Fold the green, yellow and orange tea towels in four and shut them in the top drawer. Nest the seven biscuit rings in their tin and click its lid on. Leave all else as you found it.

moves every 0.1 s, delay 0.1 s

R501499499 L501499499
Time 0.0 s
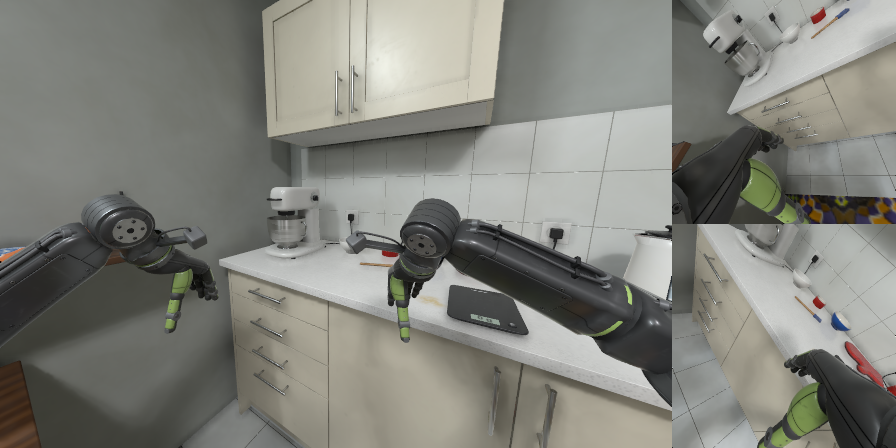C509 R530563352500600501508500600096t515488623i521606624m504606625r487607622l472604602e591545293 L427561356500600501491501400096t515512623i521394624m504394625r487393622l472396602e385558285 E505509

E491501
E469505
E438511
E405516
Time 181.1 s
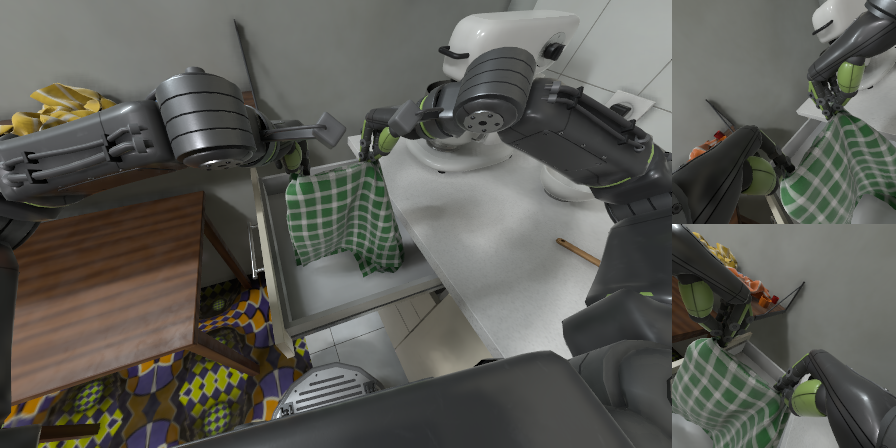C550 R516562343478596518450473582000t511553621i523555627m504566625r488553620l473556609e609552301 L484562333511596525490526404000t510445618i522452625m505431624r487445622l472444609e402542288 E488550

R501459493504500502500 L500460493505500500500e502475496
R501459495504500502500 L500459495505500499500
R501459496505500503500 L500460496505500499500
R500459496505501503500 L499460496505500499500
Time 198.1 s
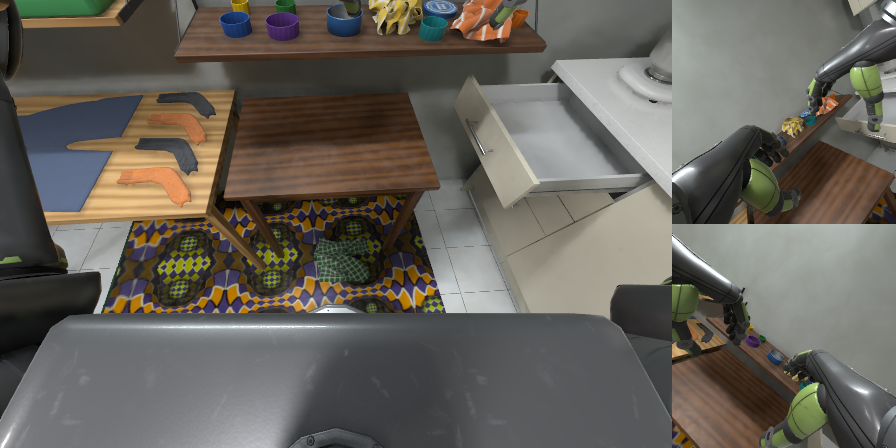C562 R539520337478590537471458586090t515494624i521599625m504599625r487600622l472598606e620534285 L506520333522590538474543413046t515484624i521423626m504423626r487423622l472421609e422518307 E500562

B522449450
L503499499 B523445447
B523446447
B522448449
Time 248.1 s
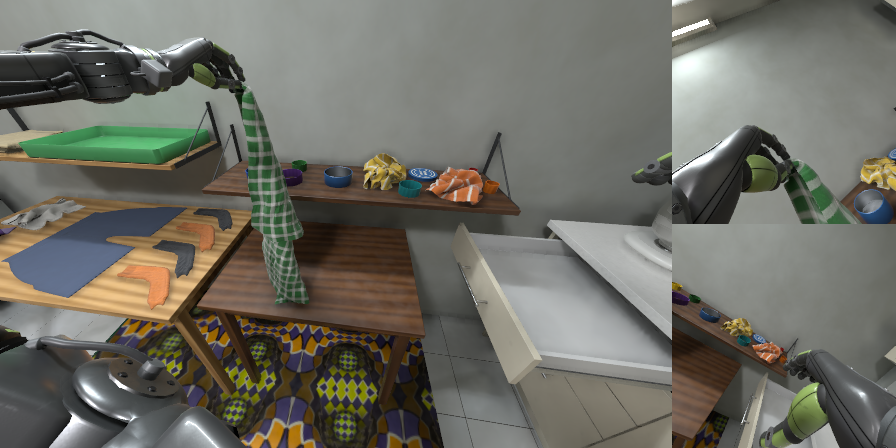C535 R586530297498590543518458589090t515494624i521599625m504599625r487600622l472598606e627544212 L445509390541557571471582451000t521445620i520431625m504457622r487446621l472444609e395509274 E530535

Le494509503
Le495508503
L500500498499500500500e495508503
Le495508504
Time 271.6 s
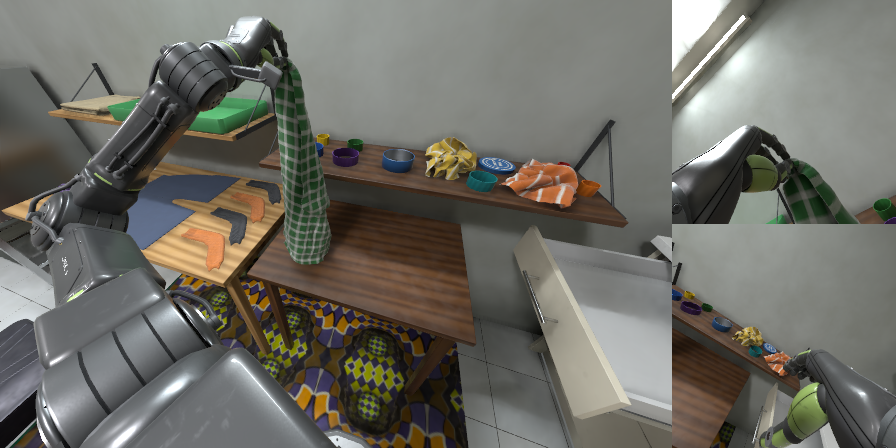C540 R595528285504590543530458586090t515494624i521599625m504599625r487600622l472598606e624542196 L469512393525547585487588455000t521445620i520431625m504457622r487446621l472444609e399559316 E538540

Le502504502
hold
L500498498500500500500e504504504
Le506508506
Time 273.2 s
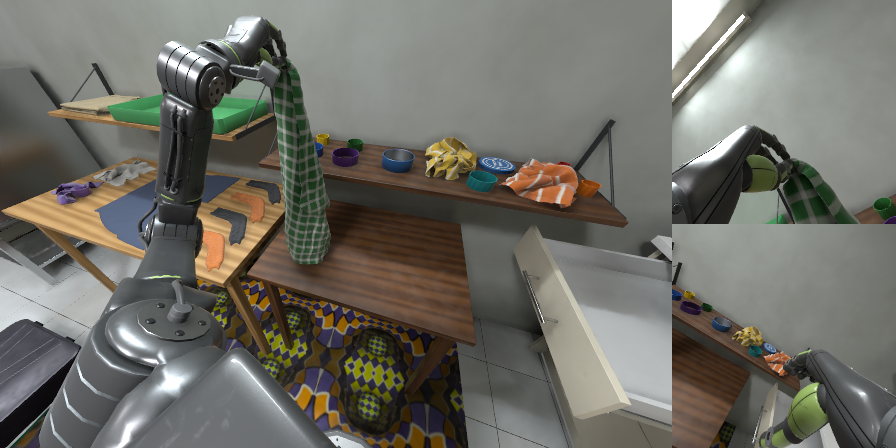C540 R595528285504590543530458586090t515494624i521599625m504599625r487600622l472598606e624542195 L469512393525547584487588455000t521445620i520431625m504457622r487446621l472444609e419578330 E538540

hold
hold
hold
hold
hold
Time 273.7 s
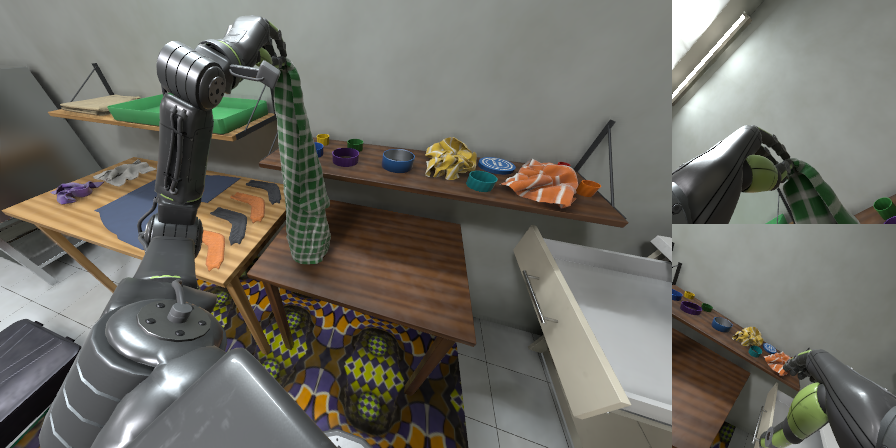C540 R595528285504590543530458586090t515494624i521599625m504599625r487600622l472598606e624542195 L469512393525547585487588455000t521445620i520431625m504457622r487446621l472444609e419578330 E538540

hold
hold
hold
hold
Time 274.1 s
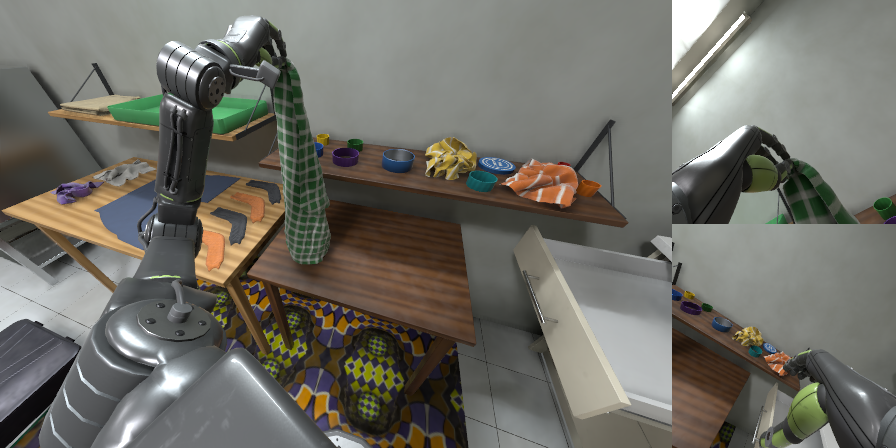C540 R595528285504590543530458586090t515494624i521599625m504599625r487600622l472598606e624542195 L469512393525547584487588455000t521445620i520431625m504457622r487446621l472444609e419578330 E538540

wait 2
L501498497
hold
L502498497 B500502500
L503499497 B500503501
L503499497 B500504501
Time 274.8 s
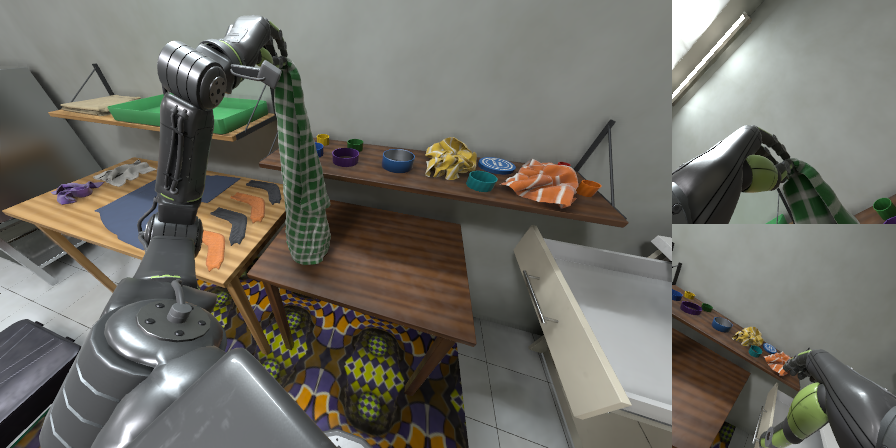C540 R595528285504590543530458586090t515494624i521599625m504599625r487600622l472598606e624542196 L469512393525547585487588455000t521445620i520431625m504457622r487446621l472444609e419578330 E538540

L503499497 B500504501
L504498495 B500505501
L506499495 B500505501
L507499495 B499506501
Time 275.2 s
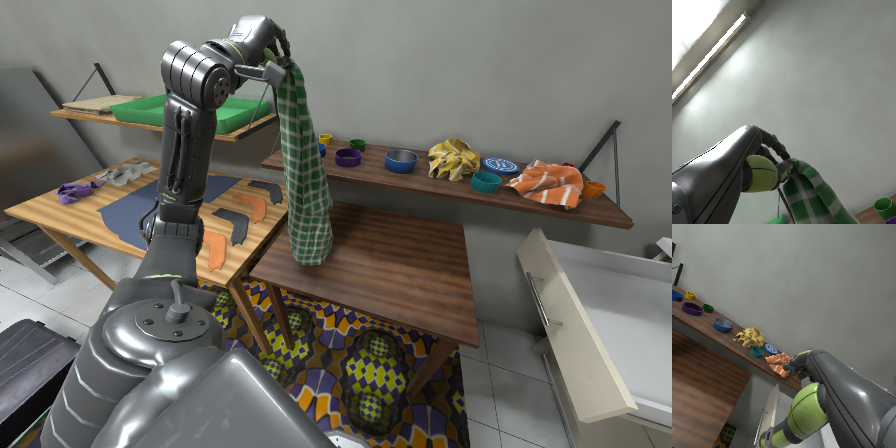C540 R595528285504590543530458586090t515494624i521599625m504599625r487600622l472598606e624542195 L471512392525547585487588455000t521445620i520431625m504457622r487446621l472444609e420577330 E538540

L507499494 B499507501
L507498493 B500508502
L508499494500501500500 B500509502
L510499495 B500510502
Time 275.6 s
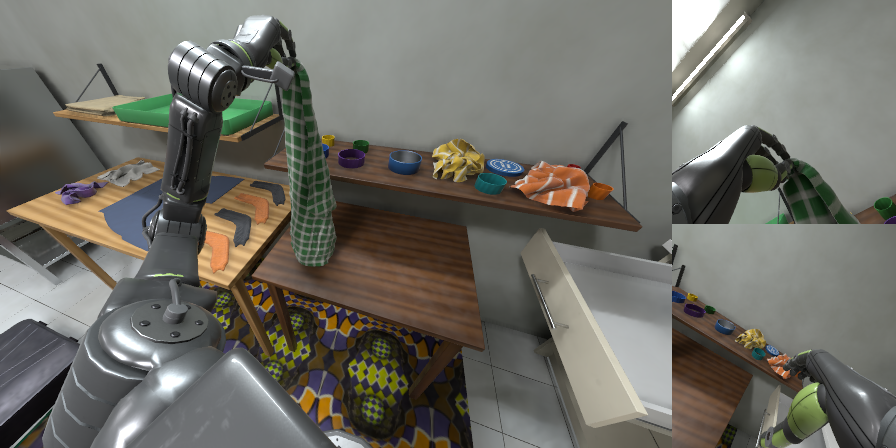C540 R595528285504590543530458586090t515494624i521599625m504599625r487600622l472598606e624542195 L475512390525547585487588455000t521445620i520431625m504457622r487446621l472444609e421577331 E538540

L510499494 B500510501
L510499492 B499510502
L512499491501501500500 B499511502
L512498491 B499512502
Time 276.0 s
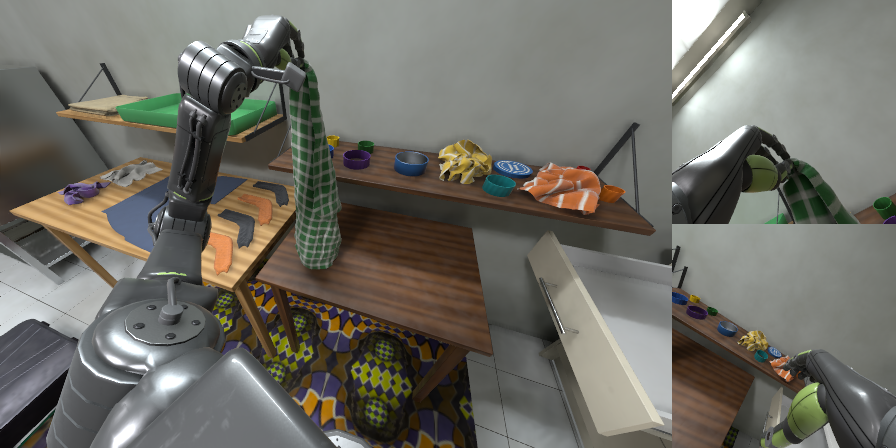C540 R595528285504590543530458586090t515494624i521599625m504599625r487600622l472598606e624542195 L479512387526547584486588455000t521445620i520431625m504457622r487446621l472444609e423576332 E538540

L512498491 B500513502
L513499492 B500513503
L514499492500501500500 B500514503
L514499491 B499514503
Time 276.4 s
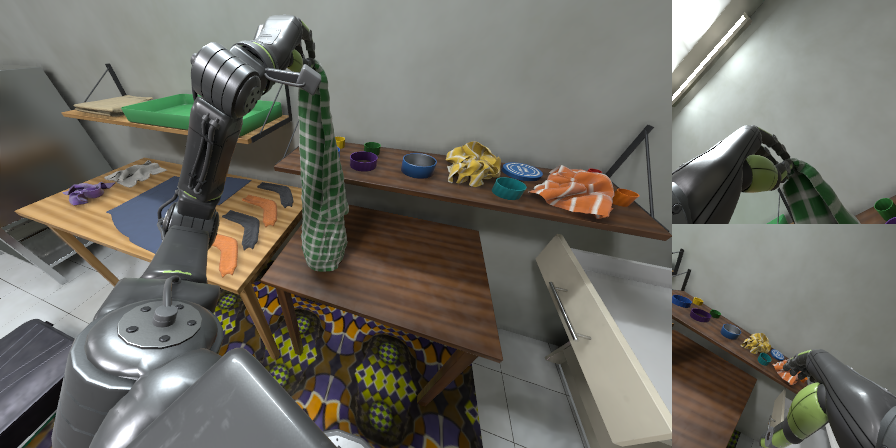C540 R595528285504590543530458586090t515494624i521599625m504599625r487600622l472598606e624542196 L484512385526547584486588455000t521445620i520431625m504457622r487446621l472444609e426575335 E538540

L514499490 B499515503
L514499489500501500500 B499515503
L515498489 B500515503
L516499490 B500516503
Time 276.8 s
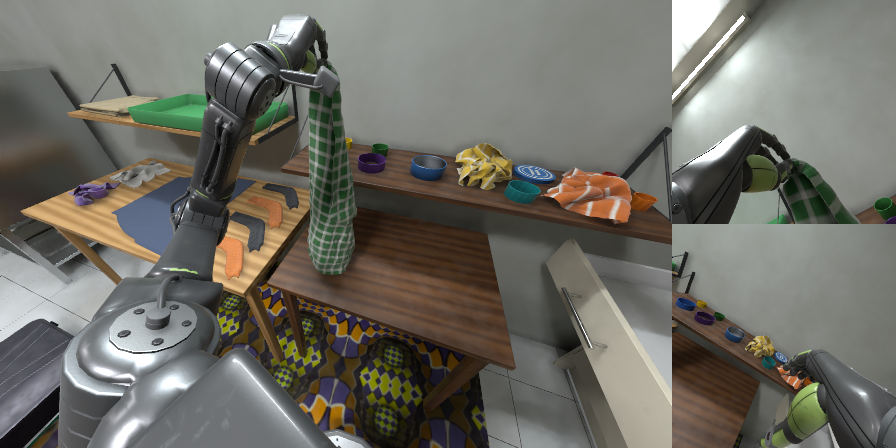C540 R595528285504590543530458586090t515494624i521599625m504599625r487600622l472598606e624542195 L491512381527547584485588456000t521445620i520431625m504457622r487446621l472444609e431574337 E538540

L517499490500501500500 B499516503
L517499489 B499516503
L516499488 B499517503
L516498488 B499517503
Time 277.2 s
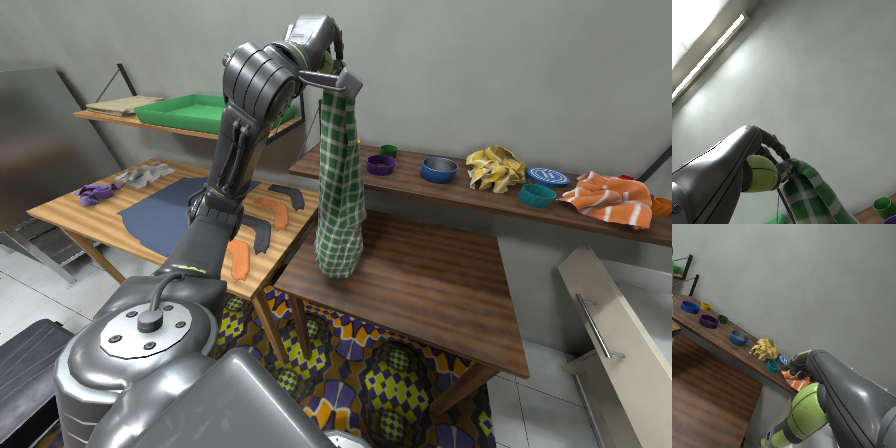C540 R595528285504590543530458586090t515494624i521599625m504599625r487600622l472598606e624542195 L499512377528547584485588456000t521445620i520431625m504457622r487446621l472444609e439573339 E538540

L516499489500501500500 B499517503
L517499489 B500517504
L518499489500501500500e515495504 B500518504
L517499489 B499518503
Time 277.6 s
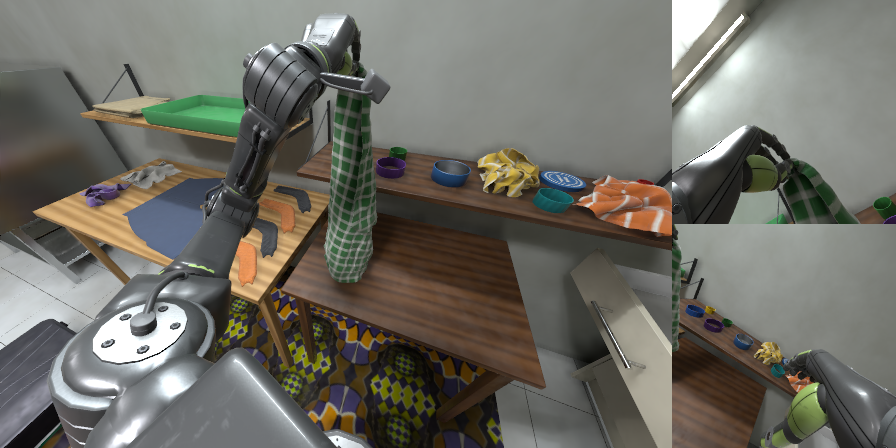C540 R595528285504590543530458586090t515494624i521599625m504599625r487600622l472598606e625542195 L507512372529547583484588455000t521445620i520431625m504457622r487446621l472444609e447572341 E538540

L516499488500501500500 B499518503
L516498487 B499517503
L517498487 B499517504
L518499488500501500500 B499517504
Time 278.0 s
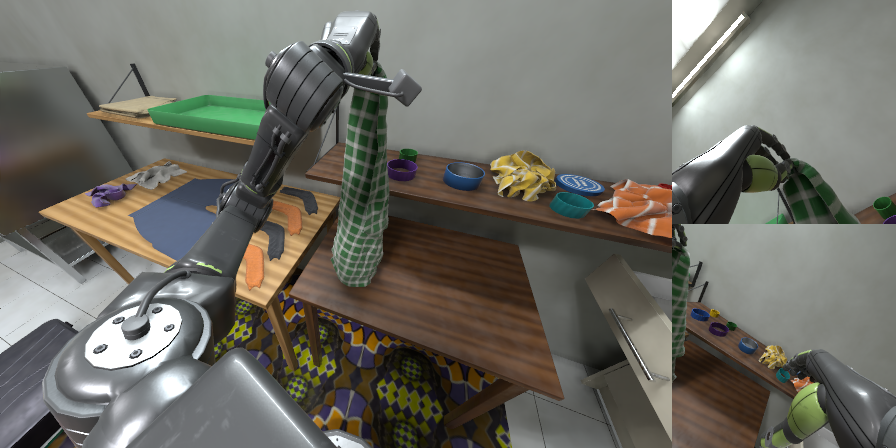C540 R595528285504590543530458586090t515494624i521599625m504599625r487600622l472598606e625541195 L514512368530547583484588456000t521445620i520431625m504457622r487446621l472444609e454569342 E538540

L517499488 B500518504
L516499489500501500500 B500517503
L515499490 B499517503
L515499489 B499517503
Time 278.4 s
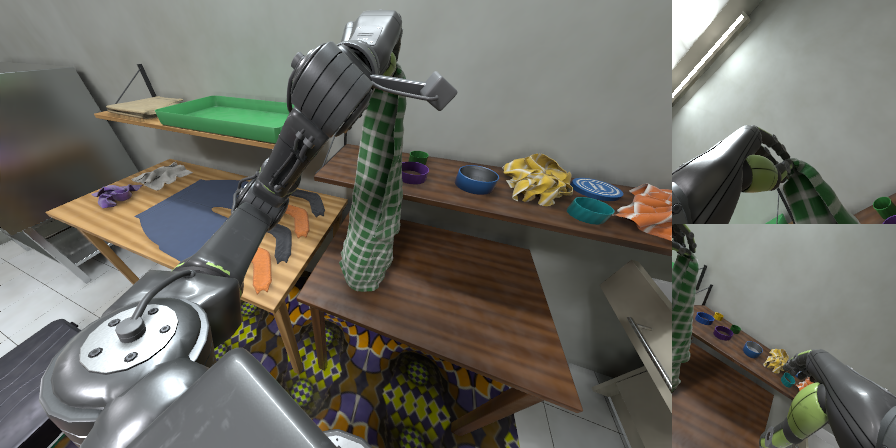C540 R595528285504590543530458586090t515494624i521599625m504599625r487600622l472598606e624541196 L521512364531547583483588456000t521445620i520431625m504457622r487446621l472444609e461568344 E538540

L515499488501501500500 B499517503
L515498488 B499516503
L515499489 B499516503
L515499489e514495499 B500516503
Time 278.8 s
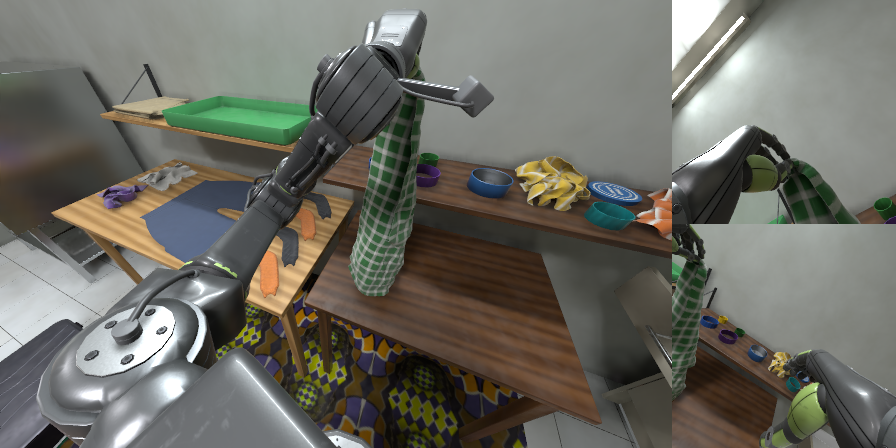C540 R595528285504590543530458586090t515494624i521599625m504599625r487600622l472598606e624541195 L529512359532547583483588457000t521445620i520431625m504457622r487446621l472444609e469566343 E538540

L514499490500501499500e513495498 B500515503
L513499491e512496498 B499514503
L513499490500501500500e514496497 B499514503
L512498489 B500514503
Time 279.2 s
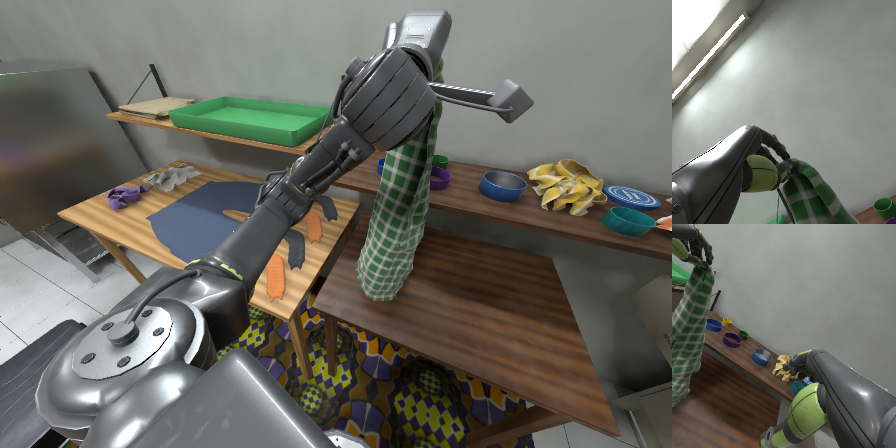C540 R595528285504590543530458586090t515494624i521599625m504599625r487600622l472598606e623541195 L535512355532547582483588456000t521445620i520431625m504457622r487446621l472444609e474564342 E538540

L511499490 B500514503
L511499492 B499513502
L511499492500501500500 B499512502
L510499491 B500511502
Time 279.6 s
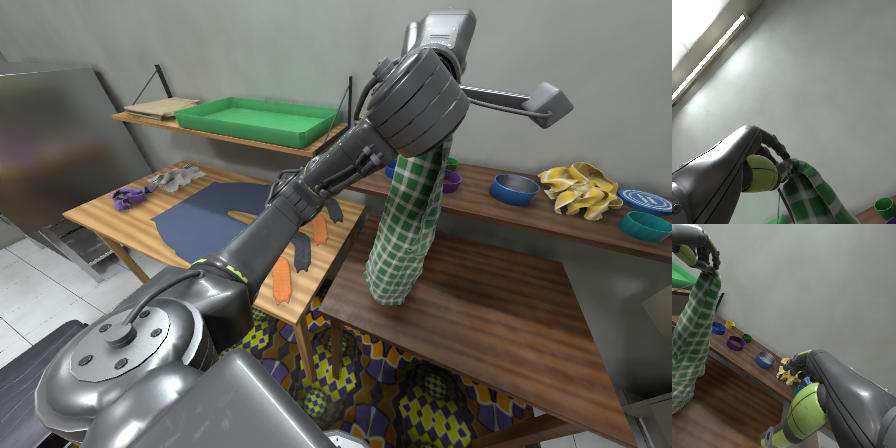C540 R595528285504590543530458586090t515494624i521599625m504599625r487600622l472598606e624542195 L541512351533547582483588457000t521445620i520431625m504457622r487446621l472444609e481563341 E538540

L509499492 B500511502
L509499493 B499510502
L508499493 B499510502
L507498493500501500500 B500509502
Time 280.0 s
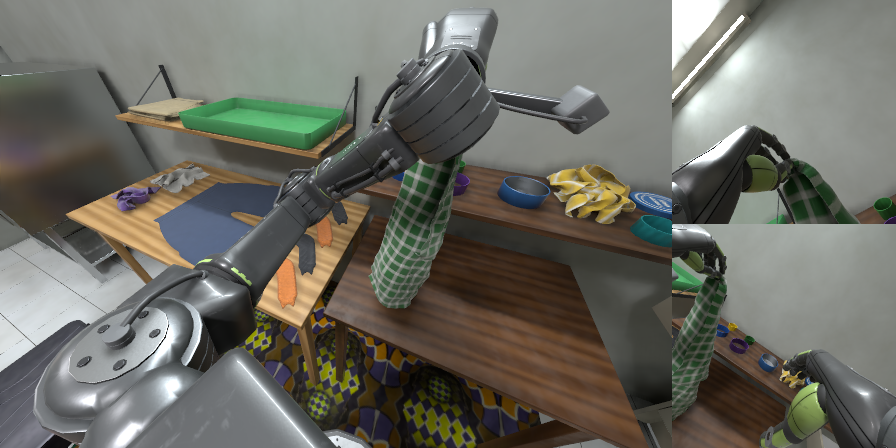C540 R595528285504590543530458586090t515494624i521599625m504599625r487600622l472598606e623542195 L545512348533547582482588457000t521445620i520431625m504457622r487446621l472444609e485562340 E538540

L506498494 B500508502
L506499495 B500507501
L505500495 B500507501
L504499495 B500506501
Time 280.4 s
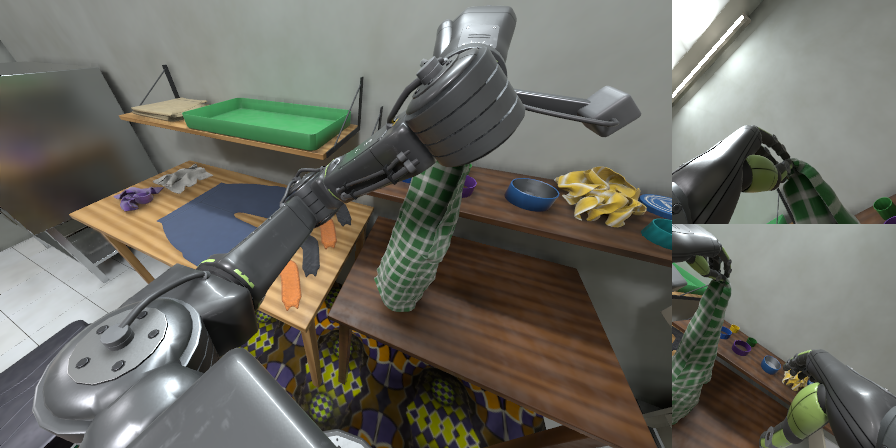C540 R595528285504590543530458586090t515494624i521599625m504599625r487600622l472598606e624542195 L549512346534547581482588457000t521445620i520431625m504457622r487446621l472444609e489561338 E538540

L503499496 B499505501
L503499496 B499504501
L502498496 B500503501
L501498498 B500503501
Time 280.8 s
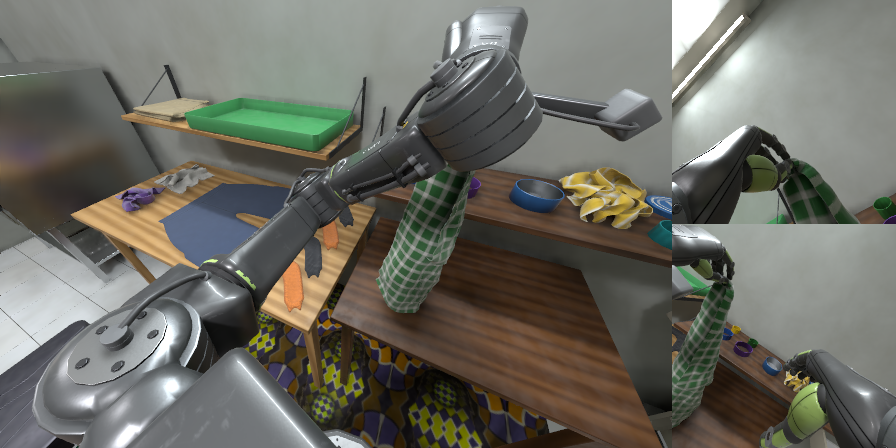C540 R595528285504590543530458586090t515494624i521599625m504599625r487600622l472598606e624542195 L551512344534547581482588457000t521445620i520431625m504457622r487446621l472444609e491561338 E538540

L501499499
hold
hold
hold
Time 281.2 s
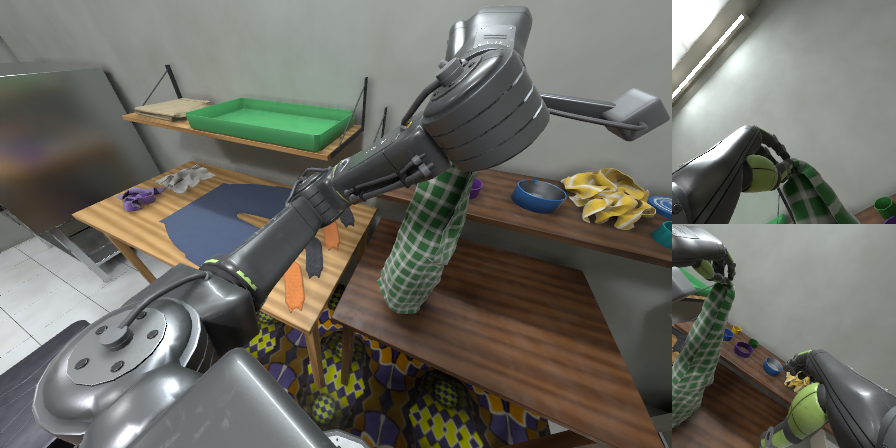C540 R595528285504590543530458586090t515494624i521599625m504599625r487600622l472598606e623542195 L552512344534547581482588457000t521445620i520431625m504457622r487446621l472444609e491561337 E538540

hold
E493500
L498499500 E471500
E440500
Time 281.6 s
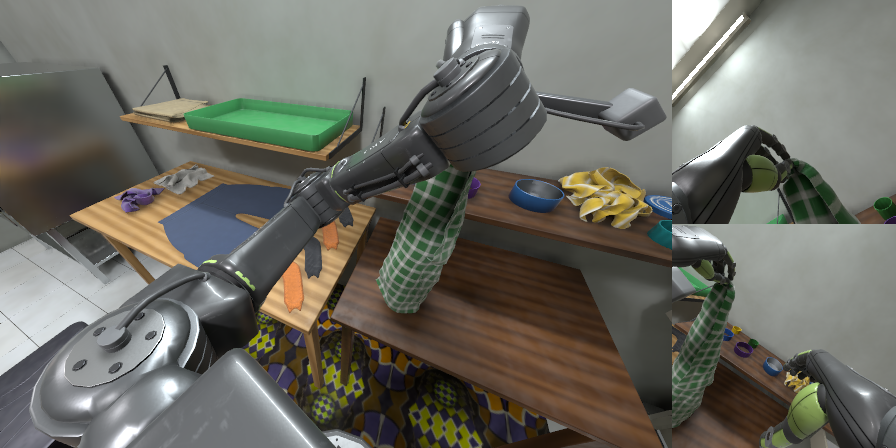C540 R594528287504590543529458586090t515494624i521599625m504599625r487600622l472598606e624542197 L550512345533547582482588457000t521445620i520431625m504457622r487446621l472444609e489561337 E537540

E414500
E405500
E418500
E448500
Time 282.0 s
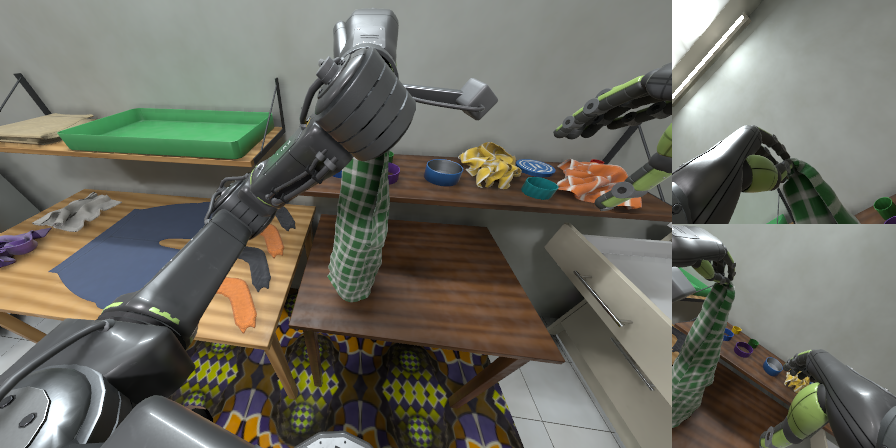C540 R569528315489590541499458591090t515494624i521599625m504599625r487600622l472598606e627542241 L508512355503547588498588453000t521445620i520431625m504457622r487446621l472444609e453561328 E518540

hold
hold
hold
hold
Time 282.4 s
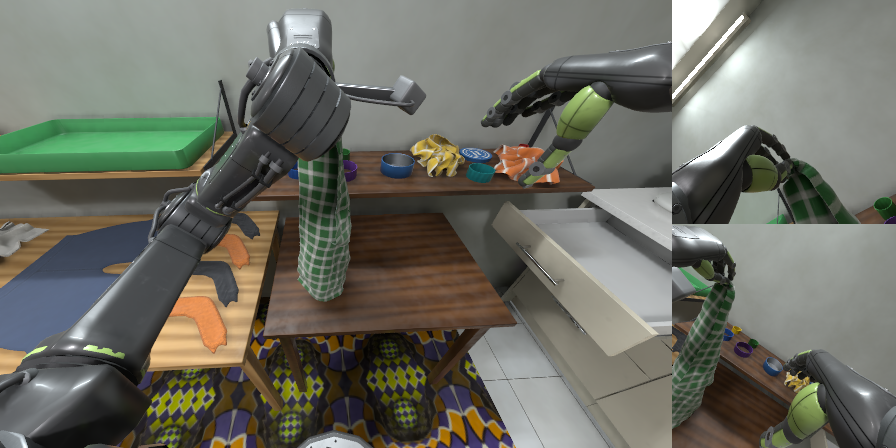C540 R557528323484590540487458590090t515494624i521599625m504599625r487600622l472598606e624542257 L491512355492547588504588453000t521445620i520431625m504457622r487446621l472444609e441561321 E510540

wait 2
L498495497
L498491495499500500500
L499486492498500500500
L499484490498500499500
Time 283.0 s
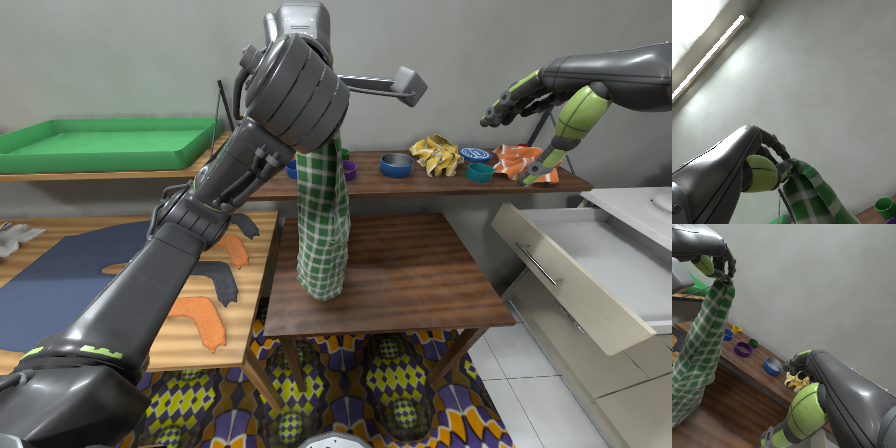C540 R557528323484590540487458590090t515494624i521599625m504599625r487600622l472598606e624542257 L491510354492547588504588453000t521445620i520431625m504457622r487446621l472444609e441559321 E510540

L498481489498500499500
L498480489498500500500
L499478488498500500500e513482499
L499478488e537500498
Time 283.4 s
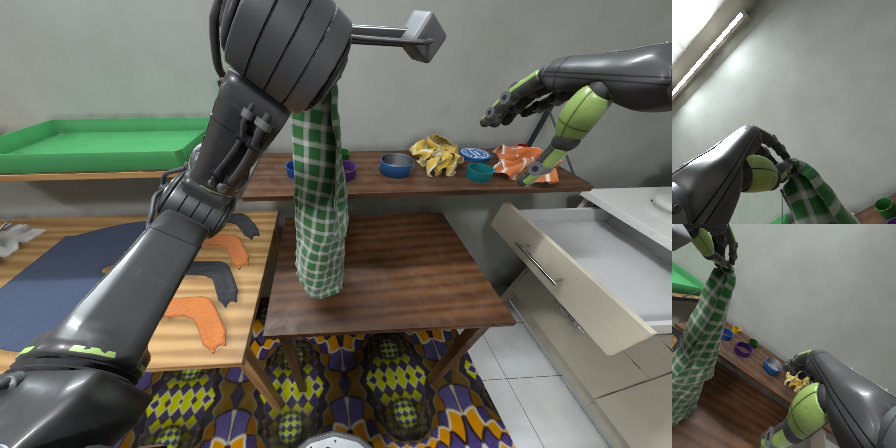C540 R557528323484590540487458590090t515494624i521599625m504599625r487600622l472598606e624541257 L491502349492551586504586449000t521445620i520431625m504457622r487446621l472444609e445552321 E510540

L498479488498500499500e551510496
L498481489e547505493
L498480489498499500500e539495491
L497479489498499500500e535491490
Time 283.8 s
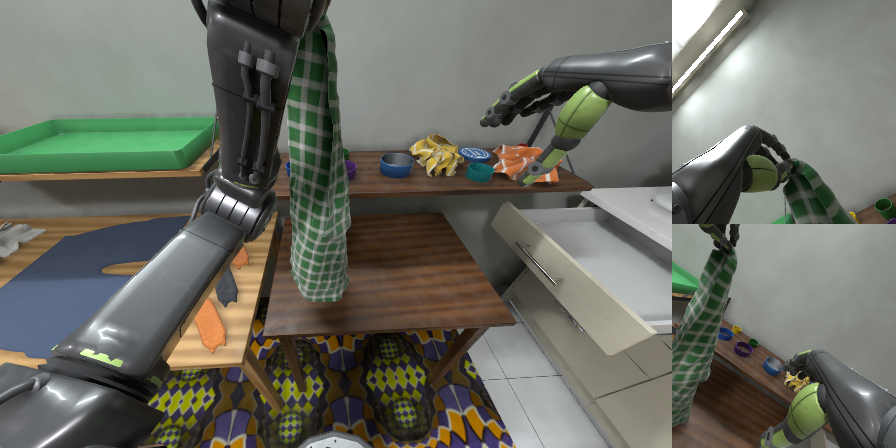C540 R557528323484590540487458590090t515494624i521599625m504599625r487600622l472598606e624542257 L491494345493554584505584446000t521445620i520431625m504457622r487446621l472444609e462552319 E510540

L497481489498500500500e529490490
L498483490499500500500e524489490
L498486492499499500500e517490492
L498489494e512493494
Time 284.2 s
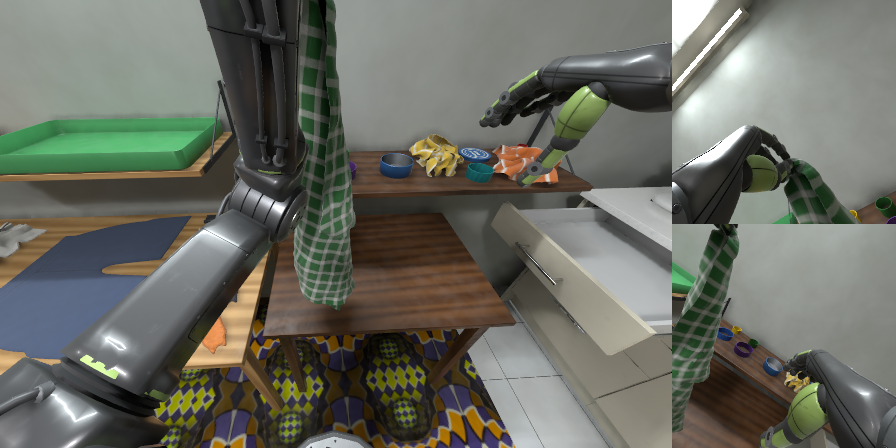C540 R557528323484590540487458590090t515494624i521599625m504599625r487600622l472598606e624542257 L491487341493557582505582443000t521445620i520431625m504457622r487446621l472444609e475547315 E510540

L498494496
hold
hold
hold
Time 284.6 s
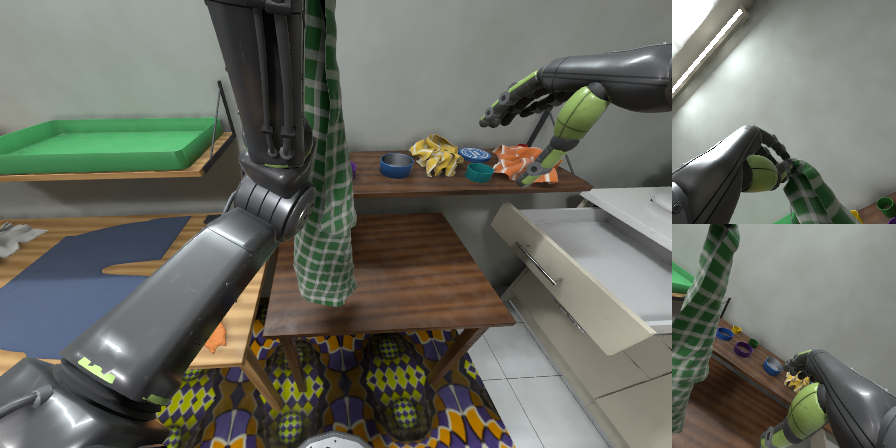C540 R557529323484590540487458590090t515494624i521599625m504599625r487600622l472598606e624542257 L491485340492557582505582443000t521445620i520431625m504457622r487446621l472444609e478545313 E510540

hold
hold
hold
hold
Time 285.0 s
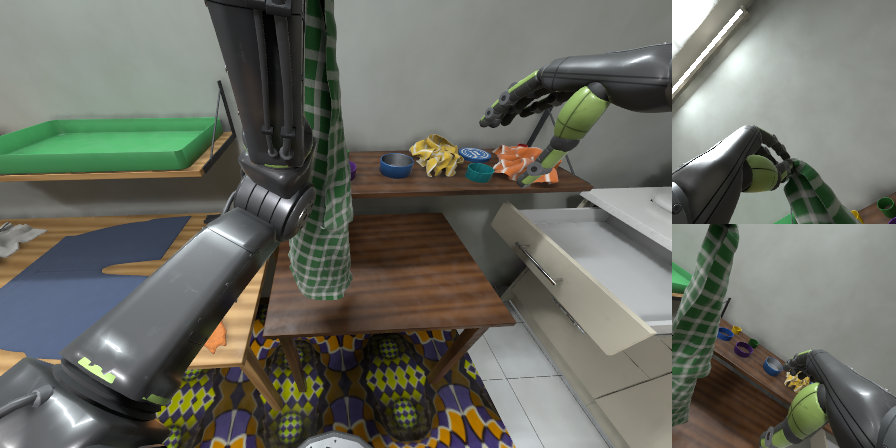C540 R557529323484590540487458590090t515494624i521599625m504599625r487600622l472598606e624542257 L491485340492557582505582443000t521445620i520431625m504457622r487446621l472444609e478545313 E510540

hold
hold
hold
L496499499
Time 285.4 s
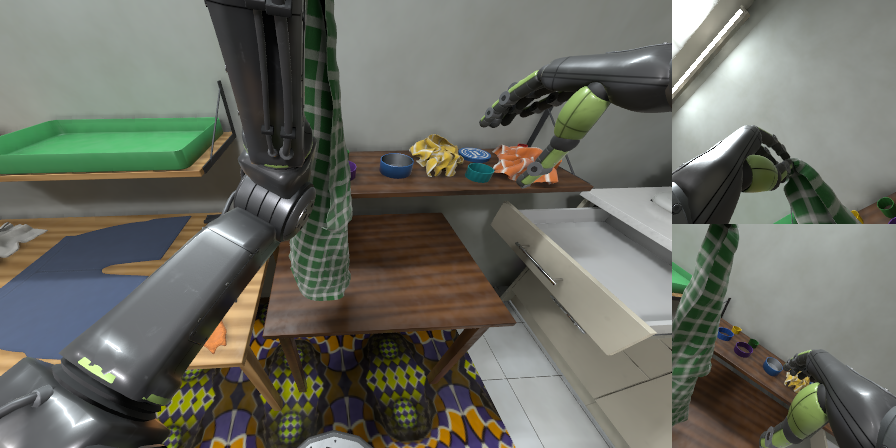C540 R557529323484590540487458590090t515494624i521599625m504599625r487600622l472598606e624542257 L491485340492557582505582443000t521445620i520431625m504457622r487446621l472444609e478545313 E510540

L495499499500500499500
hold
hold
hold
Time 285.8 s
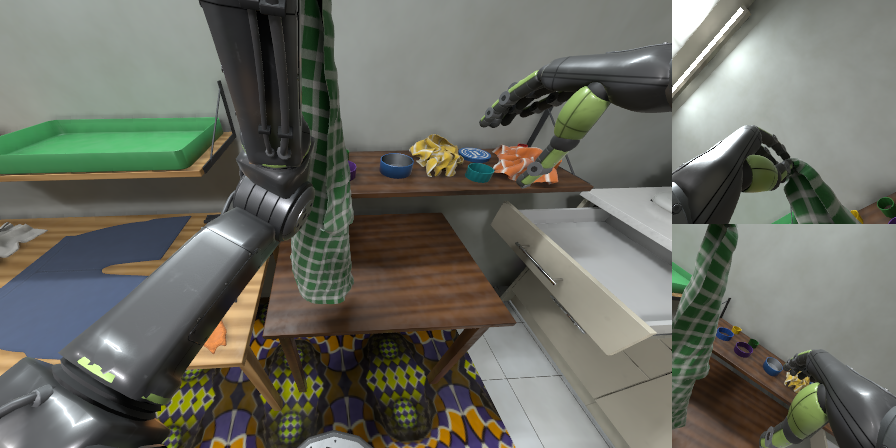C540 R557529323484590540487458590090t515494624i521599625m504599625r487600622l472598606e624542257 L490485340492557582506582443000t521445620i520431625m504457622r487446621l472444609e478545313 E510540

hold
hold
hold
B501498501
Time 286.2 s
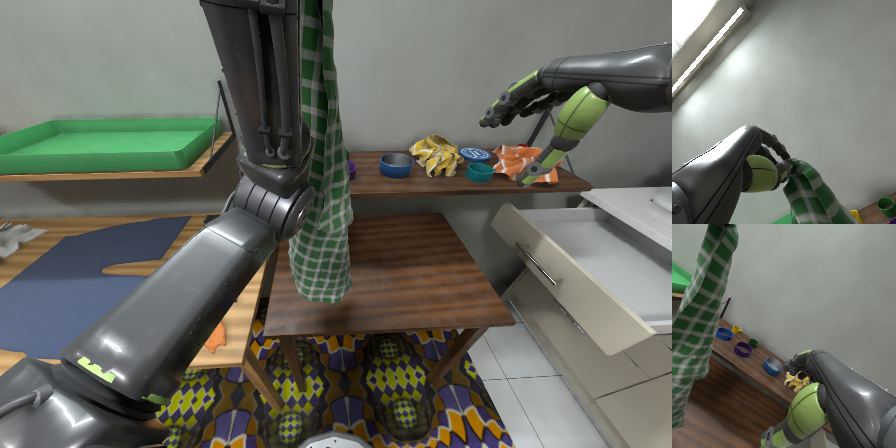C540 R557529323484590540487458590090t515494624i521599625m504599625r487600622l472598606e624542257 L490485340493557582506582443000t521445620i520431625m504457622r487446621l472444609e478545313 E510540

B503491502
B507481505
B510470507
B513462509
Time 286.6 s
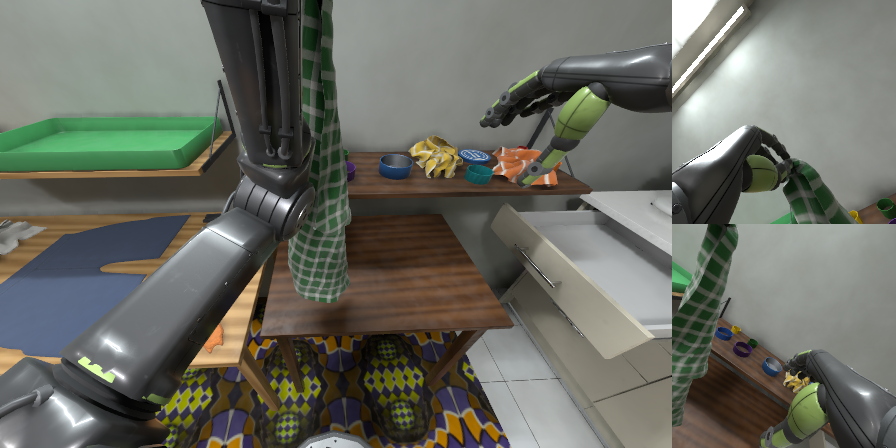C540 R557528323484590540487458590090t515494624i521599625m504599625r487600622l472598606e625542257 L490485340493557582506582443000t521445620i520431625m504457622r487446621l472444609e479545314 E510540

B516454511
B518449513
B519446514
L498499499500500500500 B519446513
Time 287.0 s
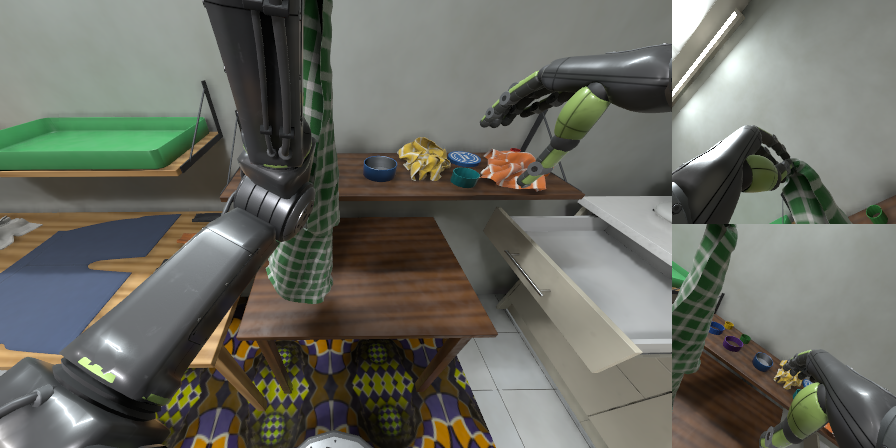C540 R557529323484590540487458590090t515494624i521599625m504599625r487600622l472598606e621542256 L490485340493557582505582443000t521445620i520431625m504457622r487446621l472444609e476546313 E510540

B519447513
B518450513
B517454512
B514461510
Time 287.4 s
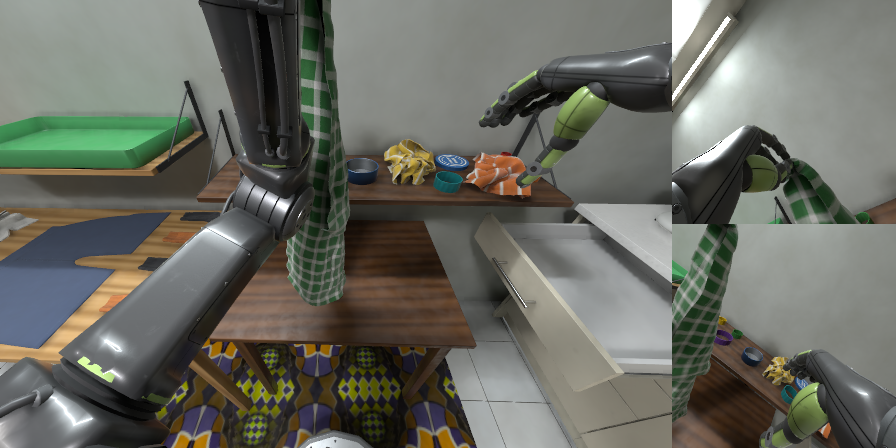C540 R557529323484590540487458590090t515494624i521599625m504599625r487600622l472598606e623541258 L490485340492557582505582443000t521445620i520431625m504457622r487446621l472444609e477545314 E510540

B511469507
B507478505
L494498497 B504489503
hold
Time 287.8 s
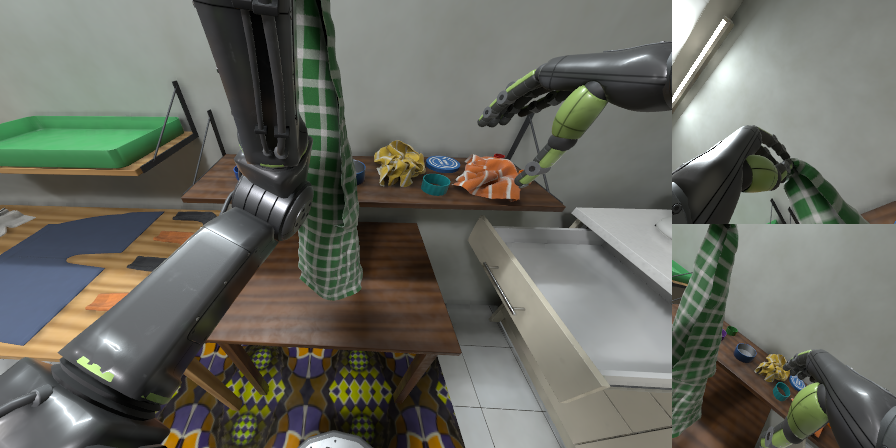C540 R556529323483590540487458590090t515494624i521599625m504599625r487600622l472598606e621541257 L489485340492557581505582443000t521445620i520431625m504457622r487446621l472444609e475545313 E510540

hold
hold
hold
hold
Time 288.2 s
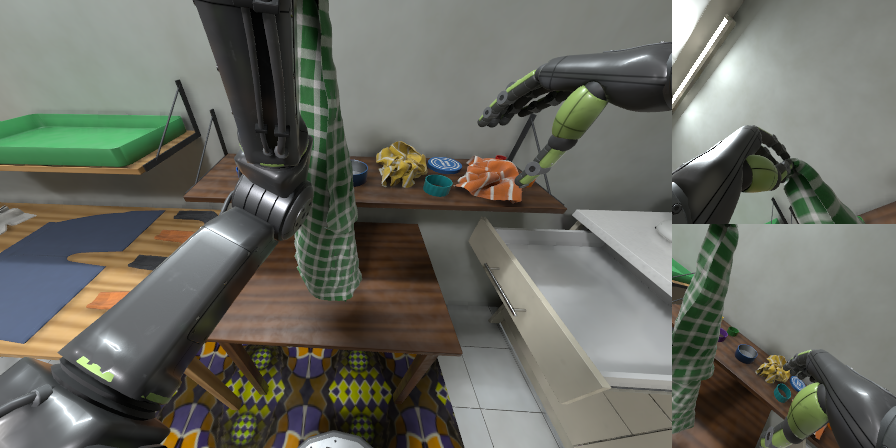C540 R556528323484590540486458590090t515494624i521599625m504599625r487600622l472598606e625541258 L489485340493557582506582443000t521445620i520431625m504457622r487446621l472444609e479545314 E510540

hold
hold
hold
hold
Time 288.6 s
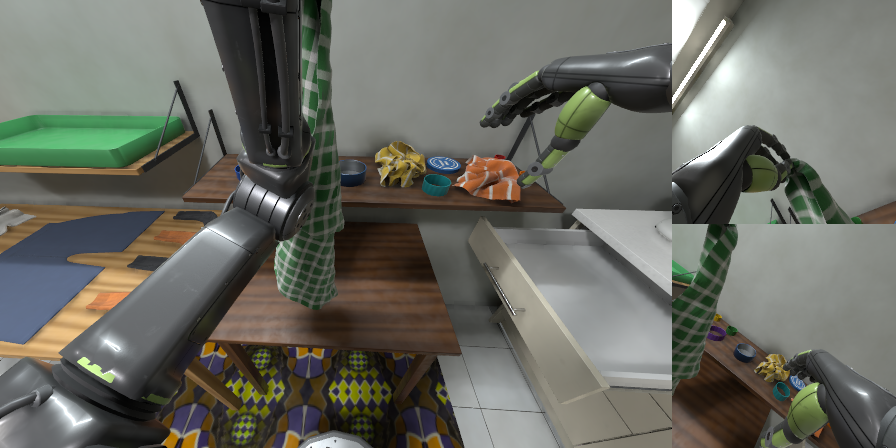C540 R557529323483590540487458590090t515494624i521599625m504599625r487600622l472598606e623542257 L490485340492557582505582443000t521445620i520431625m504457622r487446621l472444609e478545313 E510540

R498499499 L498499499
hold
L498501500500502500500
L494504502500503500500e490505505
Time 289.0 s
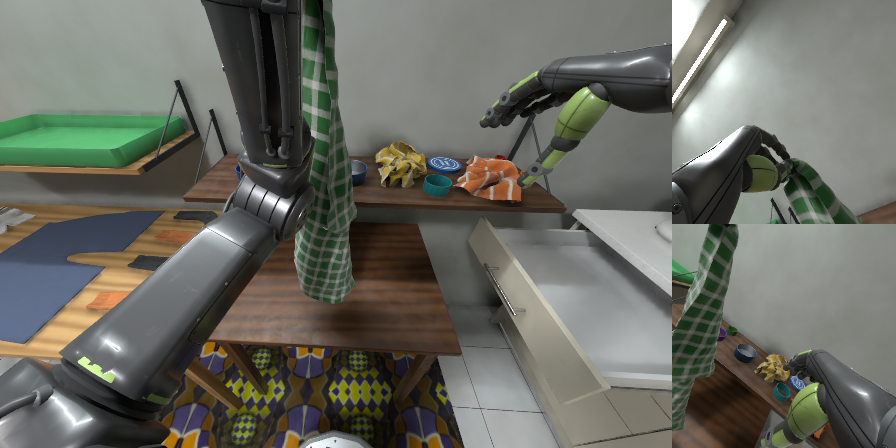C540 R557529323484590540487458590090t515494624i521599625m504599625r487600622l472598606e624542257 L490485340493557582505582443000t521445620i520431625m504457622r487446621l472444609e478545313 E510540

L489507504500505500500e483508508
L487509506500506500500e479509509
L486510507500507499500e477511509
L486510508500508500500e478514508
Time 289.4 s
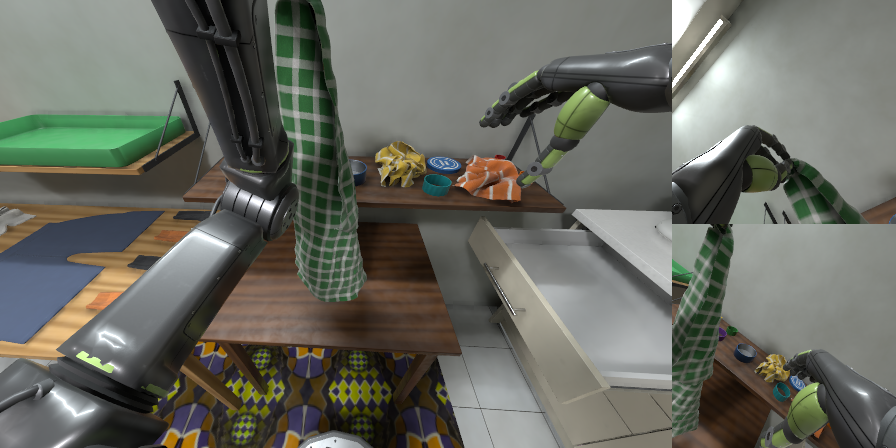C540 R557529323484590540487458590090t515494624i521599625m504599625r487600622l472598606e624542257 L487488342498557582501582443000t521445620i520431625m504457622r487446621l472444609e472548316 E510540

L487511508500508500500e478515507
L487511507500508500500e475516507
L485511507500508500500e472515506
L482513508499508499500e471518505
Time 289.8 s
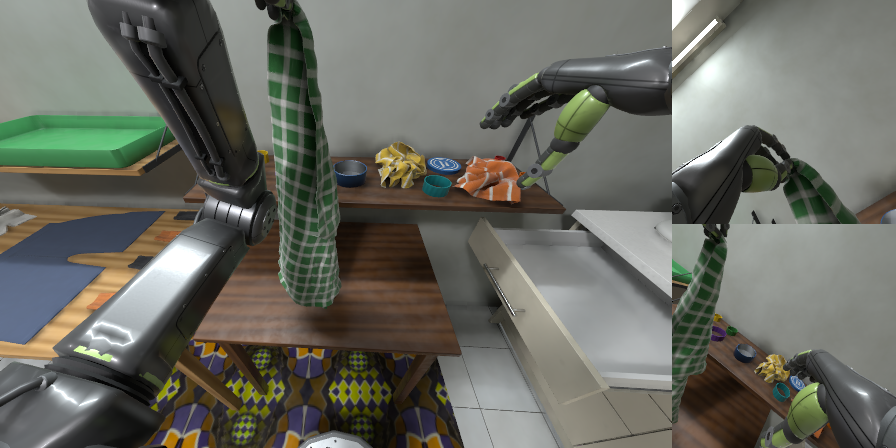C540 R557529323484590540487458590090t515494624i521599625m504599625r487600622l472598606e624542257 L482494347509557582493582443000t521445620i520431625m504457622r487446621l472444609e462554319 E510540

L481513508499507499500e471517503
L481512507499506500500e471517502
L481512506499506500500e470515500
L481512505499505500500e471515499
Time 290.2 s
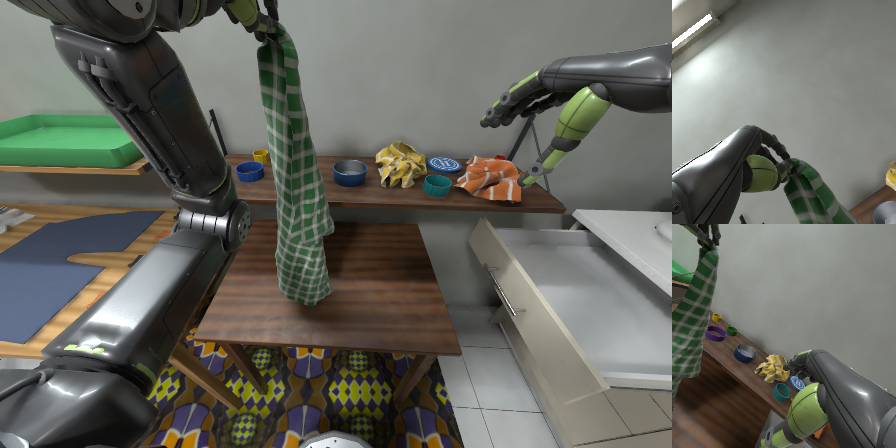C540 R557529323484590540487458590090t515494624i521599625m504599625r487600622l472598606e624542257 L476499350516558580489581443000t521445620i520431625m504457622r487446621l472444609e450561321 E510540

L481511504498504500500e471514498
L481512504498504501500e478514497
L480511504498504501500e483513496
L481512505498504500500
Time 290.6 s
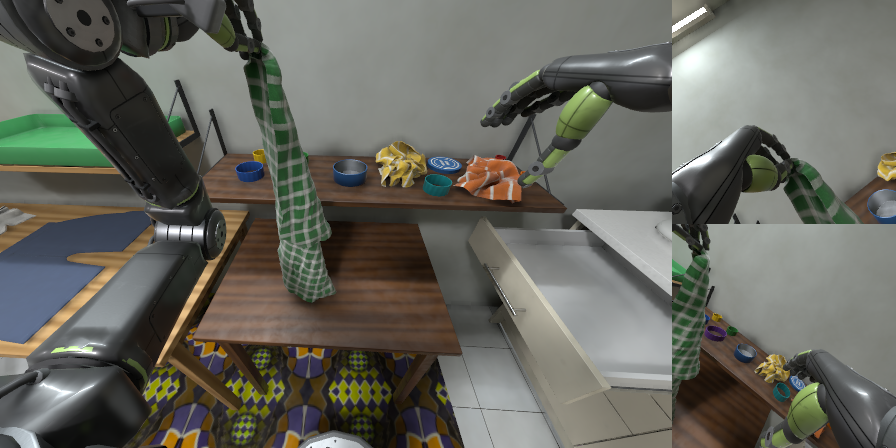C540 R557528323484590540487458590090t515494624i521599625m504599625r487600622l472598606e624542257 L468504352521560577484580442000t521445620i520431625m504457622r487446621l472444609e438566320 E510540

L481511505498503500500
L481512504498503501500
L480510504499503501500
L480511504499503500500
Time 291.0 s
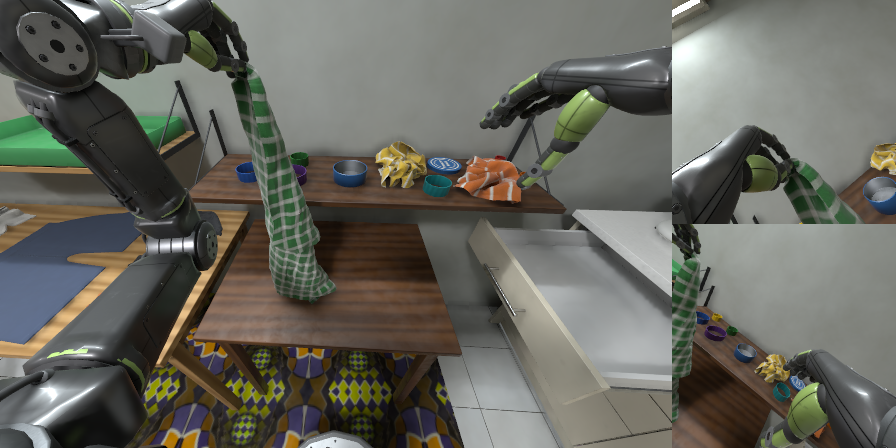C540 R557529323484590540487458590090t515494624i521599625m504599625r487600622l472598606e625542257 L459511355525563574480578440000t521445620i520431625m504457622r487446621l472444609e432572318 E510540

L480511504498503500500
L480510504498503501500
L481510503498502501500
L481509503499502501500
